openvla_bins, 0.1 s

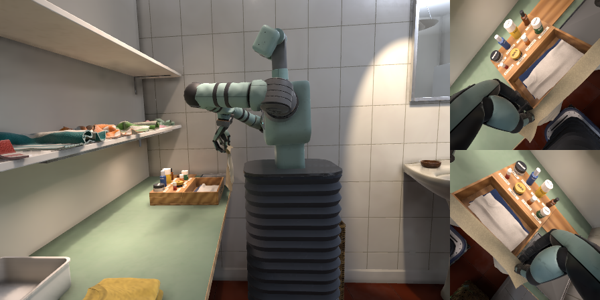R 18 -30 1527, 48 87 8, -87 47 15, 0, tips 13 37 102, 16 48 105, 4 47 104. L 3 0 1340, 48 87 7, 87 -47 -15, 0, tips 13 -39 102, 17 -48 105, 3 -45 104. Base. Camera 438, -4 -99 -14

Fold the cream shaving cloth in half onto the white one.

124 129 129 128 128 131 0 128 128 128 128 128 128 128 128 128 124 129 129 129 127 132 0 128 128 128 128 128 128 128 128 128 128 128 128
